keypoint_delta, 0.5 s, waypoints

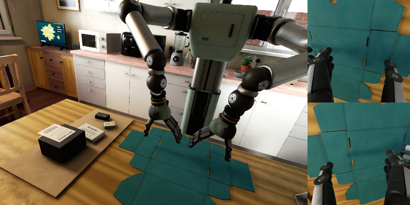R 76 416 560, 20 98 -8, 92 -21 -32, 126, tips 0 -76 145, 23 74 147, 0 74 147, -23 74 147. L 266 421 498, -19 98 7, 92 20 -33, 126, tips 0 76 145, 23 -73 147, 0 -73 147, -23 -73 147. Base. Camera 1313, 4 43 90, 100 -9 0

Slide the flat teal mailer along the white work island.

R501535501t500500500i500500500m500500500r500500500 L500534500t500500500i500500500m500500500r500500500 B500500500
